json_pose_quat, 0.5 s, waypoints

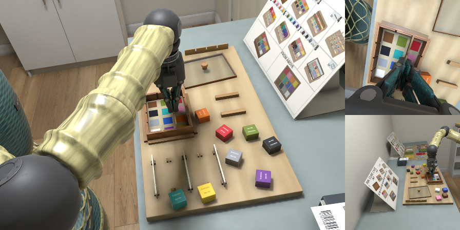R 639 -221 77, -1 0 -100, 98 -18 -1, 2. Camera 499 -866 691, 15 69 -71, 95 -30 -10
{"arm": {"position": [0.639, -0.221, 0.077], "rotation": [0.002, -0.767, -0.642, 0.005], "gripper": 0.002}}

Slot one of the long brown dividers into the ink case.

{"arm": {"position": [0.639, -0.221, 0.069], "gripper": 0.000}}
